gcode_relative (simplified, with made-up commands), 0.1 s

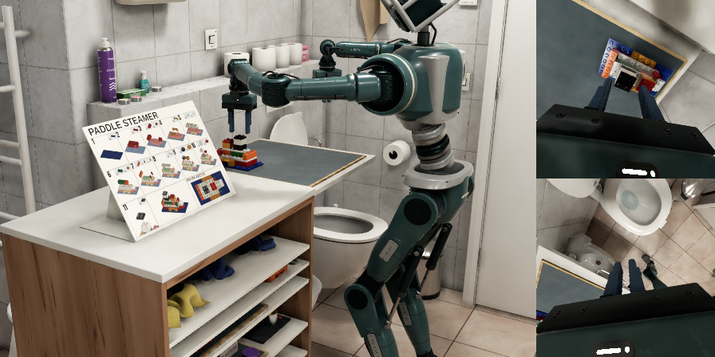R 548 -296 1034, -1 -1 -100, -62 -79 1, 12. L 559 260 1012, 0 0 -100, 96 27 0, 48. Base. Camera -767 1927 1506, 56 -77 -30, -81 -59 0

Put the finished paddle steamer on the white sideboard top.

T2 G91 G1 X2.5 Y0.4 Z2.2 A0.0 B0.0 C8.8 S47.7
